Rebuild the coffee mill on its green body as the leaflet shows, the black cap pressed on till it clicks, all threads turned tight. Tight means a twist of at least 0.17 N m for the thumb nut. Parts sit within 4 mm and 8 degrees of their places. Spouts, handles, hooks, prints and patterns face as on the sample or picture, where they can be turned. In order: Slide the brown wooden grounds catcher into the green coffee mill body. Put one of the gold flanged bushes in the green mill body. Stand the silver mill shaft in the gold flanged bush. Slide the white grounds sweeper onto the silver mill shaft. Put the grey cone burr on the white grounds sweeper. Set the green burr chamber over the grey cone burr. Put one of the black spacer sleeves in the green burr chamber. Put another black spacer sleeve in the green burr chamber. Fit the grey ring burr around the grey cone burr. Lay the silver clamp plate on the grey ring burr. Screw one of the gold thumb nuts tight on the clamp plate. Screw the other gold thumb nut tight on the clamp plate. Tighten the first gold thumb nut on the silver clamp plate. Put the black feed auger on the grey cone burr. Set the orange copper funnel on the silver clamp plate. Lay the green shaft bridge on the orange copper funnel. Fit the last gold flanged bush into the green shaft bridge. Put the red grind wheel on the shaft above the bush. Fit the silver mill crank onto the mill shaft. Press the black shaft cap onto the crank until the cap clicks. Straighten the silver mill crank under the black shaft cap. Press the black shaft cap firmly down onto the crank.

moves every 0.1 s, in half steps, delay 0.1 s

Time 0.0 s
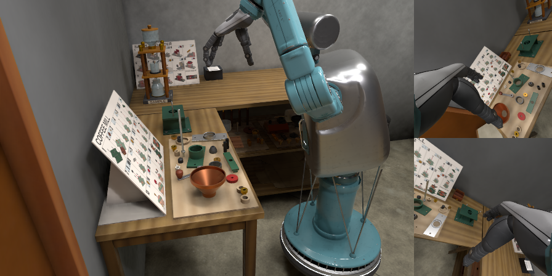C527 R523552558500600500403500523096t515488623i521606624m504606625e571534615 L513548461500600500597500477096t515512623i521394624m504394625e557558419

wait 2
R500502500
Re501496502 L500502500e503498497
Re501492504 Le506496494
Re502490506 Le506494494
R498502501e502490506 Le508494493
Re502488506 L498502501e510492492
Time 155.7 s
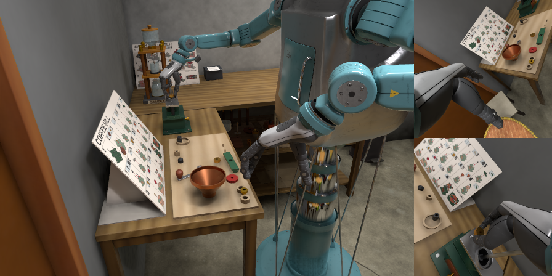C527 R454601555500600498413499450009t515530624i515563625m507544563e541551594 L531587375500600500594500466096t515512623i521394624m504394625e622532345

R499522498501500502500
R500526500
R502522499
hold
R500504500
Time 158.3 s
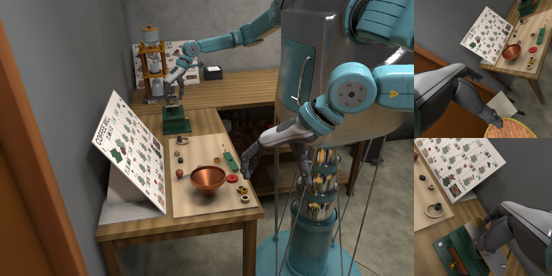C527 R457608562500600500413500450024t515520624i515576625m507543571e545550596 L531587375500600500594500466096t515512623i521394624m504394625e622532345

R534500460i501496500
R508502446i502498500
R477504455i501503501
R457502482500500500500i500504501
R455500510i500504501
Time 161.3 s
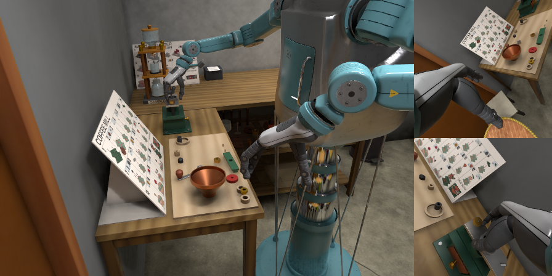C527 R457608562499600500413500450025t515520624i515576626m507543574e545550596 L531587375500600500594500466096t515512623i521394624m504394625e622532345

R531500461i500497500
R504500447i501499500
R477502455i501503501
R457502482
R451500507i500506501
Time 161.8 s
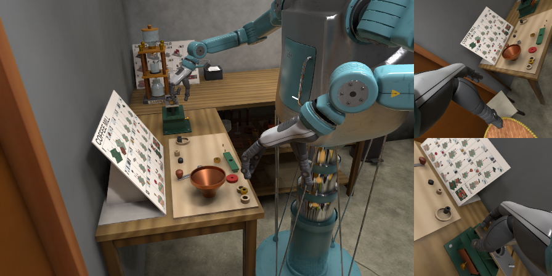C527 R462609555500600500413500450021t515520624i516569624m507543574e547550597 L531587375500600500594500466096t515512623i521394624m504394625e622532345

R466498512
Ri499502500
Ri499500500
Ri499499500
R500500500i500499500
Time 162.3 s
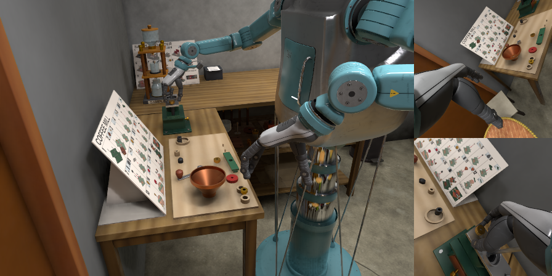C527 R455608556500600500413500450024t515520624i515575625m507543574e543554593 L531587375500600500594500466096t515512623i521394624m504394625e622532345

R500500513i500499500
R502500533
R514500539
R536502529i500498500
R545500501
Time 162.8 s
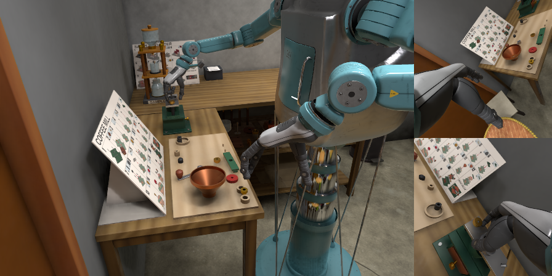C527 R457608562499600500413499450024t515520624i515575626m507543574e544551595 L531587375500600500594500466096t515512623i521394624m504394625e622532345

R538500471i501497500
R519500453
R490502450
R465502468
R452500496i500504500
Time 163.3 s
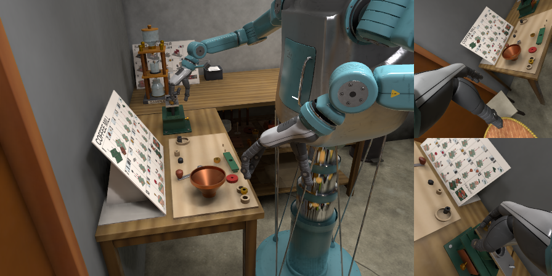C527 R462609555500600500413500450022t515520624i516570625m507543574e548549598 L531587375500600500594500466096t515512623i521394624m504394625e622532345

R460498525i499504500
R480498545i499504500
R510500545
R534500530i500499500
R543500501i500498500
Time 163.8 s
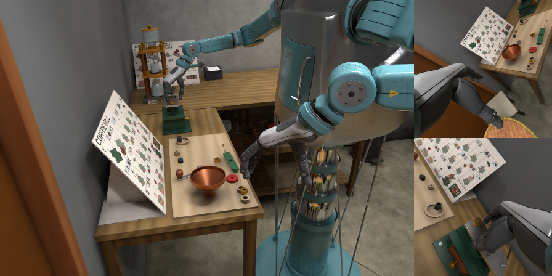C527 R457608562499600500413500450025t515520624i515577626m507543574e545551595 L531587375500600500594500466096t515512623i521394624m504394625e622532345

R538500471i500496500
R521502452
R493502445i501501500
R466502465
R450500497i500506501
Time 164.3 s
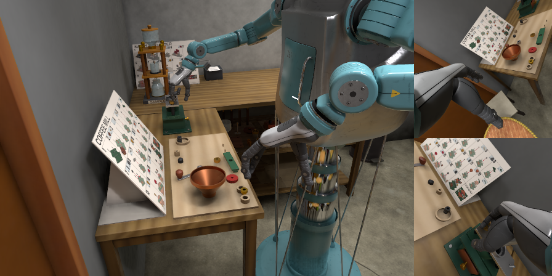C527 R462609555499600500413500450021t515520624i515569625m507543574e548550598 L531587374500600500594500466096t515512623i521394624m504394625e622532345

R460500525i500504501
R481498547i499505501
R509500543
R534500530
R543500501i500498499
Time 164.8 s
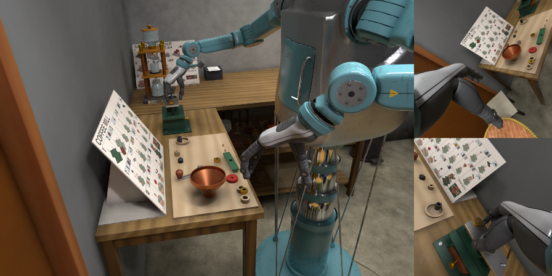C527 R457609562499600500413500450025t515520624i515576626m507543574e545551595 L531587375500600500594500466096t515512623i521394624m504394625e622532345

R538500471
R520502450i502497499
R496504442i502500500
R465502464i501504501
R452500496i500505501
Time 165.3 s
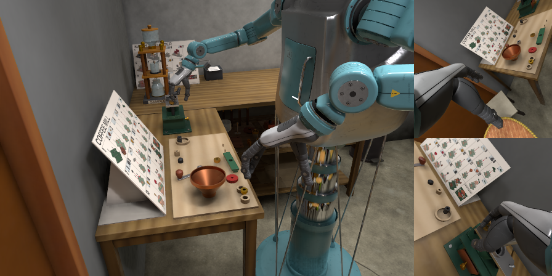C527 R462609555499600500413500450022t515520624i516570624m507543574e548550598 L531587374500600500594500466096t515512623i521394624m504394625e622532345

R460500512
Ri499502501
R496500501
Ri499499500
hold
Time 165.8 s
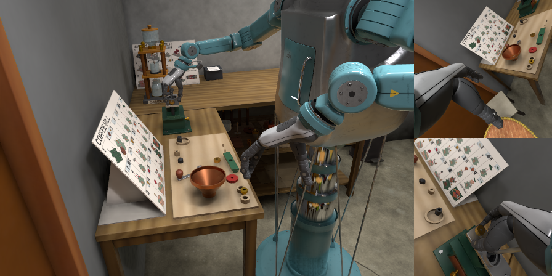C527 R455609556500600500413500450024t515520624i515574626m507543574e543554593 L531587375500600500594500466096t515512623i521394624m504394625e622532345

R500498500t500497500i500501499
R500490500t500495500i500504500
R501484497
R512486481500494500500
R524494460500488500500
R537510438500480500500
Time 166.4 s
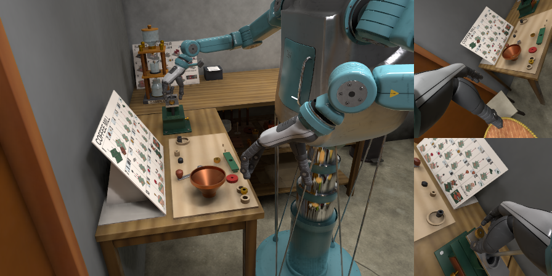C527 R457606553499600500415500448030t515515624i515578626m507543574e543553594 L531587375500600500594500466096t515512623i521394624m504394625e622532345

R546524422500476500500
R550534416499474498500
R550536416499474498500
R550538416500474500500
R550538416500474500500
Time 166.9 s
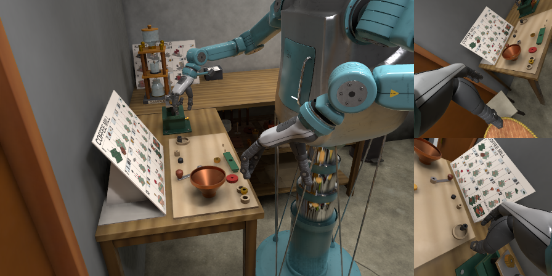C527 R469613532500600501428500430030t515515624i515578626m507543574e544558591 L531587375500600500594500466096t515512623i521394624m504394625e622532345

R550538414500474500500
R550538414500472500500
R550538416500474500500
R548536416500474500500
R548536416499474498500
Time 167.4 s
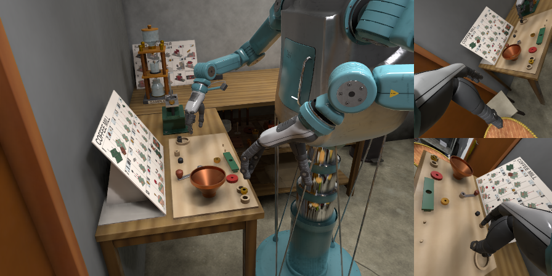C527 R482623510499600501447500415030t515515624i515578626m507543574e543568583 L531587375500600500594500466096t515512623i521394624m504394625e622532345

R548538416499474498500
R550538416498474501500
R549538418498474501500
R541534432500478500500
R530526449500484500500
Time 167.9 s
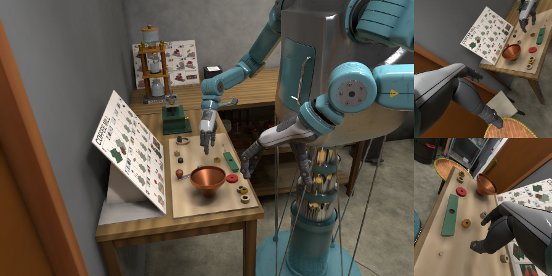C527 R495633488500600500469500405030t515515624i515578626m507543574e542578571 L531587375500600500594500466096t515512623i521394624m504394625e622532345

R516514473
R505504490
hold
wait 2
R509510501500498500500t500506500i500495500
R515518501499498498500
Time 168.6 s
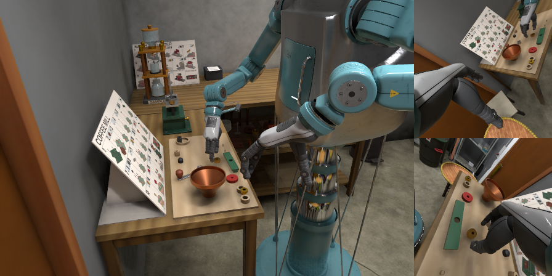C527 R498636482500600500474500404030t515515624i515578626m507543574e541581566 L531587375500600500594500466096t515512623i521394624m504394625e622532345

R513522502t500506500i500495500
R506522500t500504500i500494500
R502514499t500504500i500494500
Rt500504500i500494500
Rt500504500i500494500
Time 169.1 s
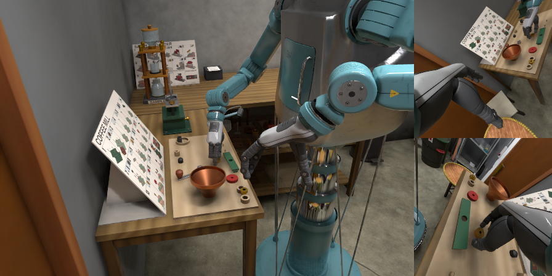C527 R501641483500600500475500403019t515523624i515570626m507543574e543582566 L531587375500600500594500466096t515512623i521394624m504394625e622532345

Rt500504500i500494500
Rt500504500i500494500
Rt500504500i501494500
Rt500502500i500497499
Rt501506499i501494498m500500499
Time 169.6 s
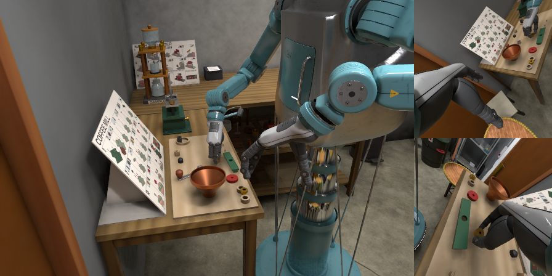C527 R501641483500600500474500403011t515527625i515563626m507543574e543582566 L531587375500600500594500466096t515512623i521394624m504394625e622532345

Rt501510497i501491496m500500497
Rt501511497i501490497
Rt501512497i502489497m500500497
R496488508m500500497
R489468521500502500500m500500497
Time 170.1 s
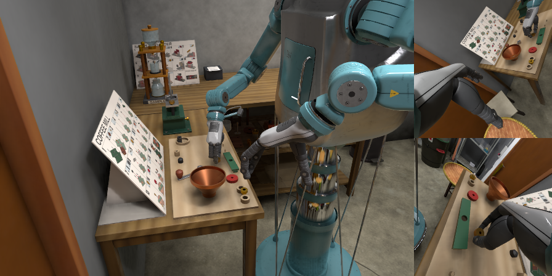C527 R501641483500600500474500403010t515528624i515561625m507544571e543582566 L531587375500600500594500466096t515512623i521394624m504394625e622532345

R477450542500506500500m500500497
R468440563500508500500
R460436576500510500500m500500497
R457436581500510500500
R457438581500510500500t502511497m500500497
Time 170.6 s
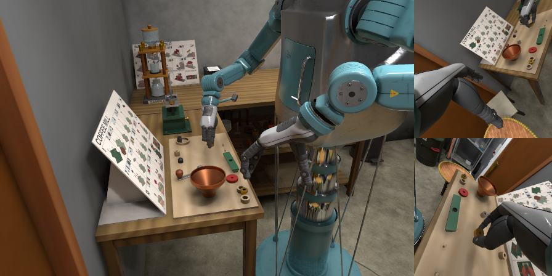C527 R494628495500600500469500405010t515528624i516561626m507544567e541574576 L531587375500600500594500466096t515512623i521394624m504394625e622532345

R457438581502510499500
R458440583502510499500m500501497
R458440583500510500500
R455438582500510500500
R455438582500510500500
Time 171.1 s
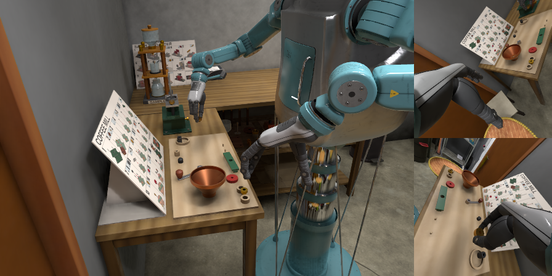C527 R483612517500600500460500408010t515528624i516561626m507545563e541558590 L531587375500600500594500466096t515512623i521394624m504394625e622532345

R458440583500510500500
R458440583500510500500
R458440583502510499500
R457440581502510499500
R457440581500510500500
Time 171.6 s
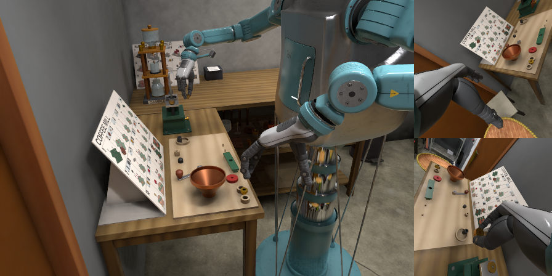C527 R472595539500600500452500412010t515528624i516561626m507545563e542545597 L531587375500600500594500466096t515512623i521394624m504394625e622532345

R456438584500510500500
R458438583502510499500
R457440581502510499500
R457442581500510500500
R456442584500510500500
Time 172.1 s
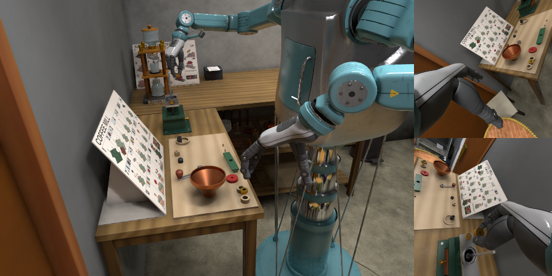C527 R460579561501600500444500417010t515528624i516561626m507545563e539539598 L531587375500600500594500466096t515512623i521394624m504394625e622532345

R455458587502512499500
R455484587502512499500
R464526571502510499500
R478572540
R493604515
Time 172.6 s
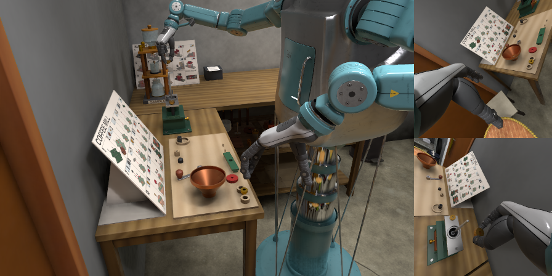C527 R449572583501600499437500423010t515528624i516561626m507545563e529538593 L531587375500600500594500466096t515512623i521394624m504394625e622532345

R499612504
R500602500
R500586500
R500558500
R500526500
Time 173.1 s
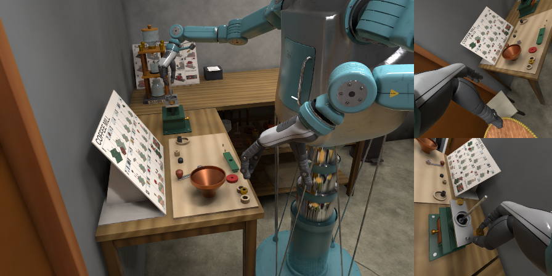C527 R448598585501600500436501423010t515528624i516561626m507545563e529548589 L531587375500600500594500466096t515512623i521394624m504394625e622532345

hold
hold
R502508499
R504518501
R504520501
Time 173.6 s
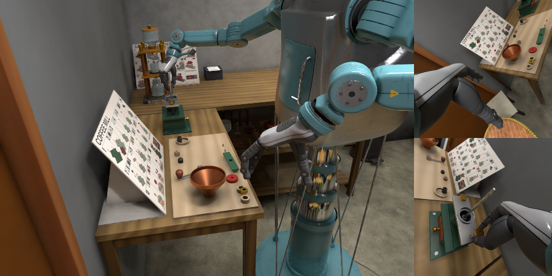C527 R448603585501600500436501423010t515528624i516561626m507545563e529549588 L531587375500600500594500466096t515512623i521394624m504394625e622532345

R502518499
R500510500t503511498
R500504500
hold
hold
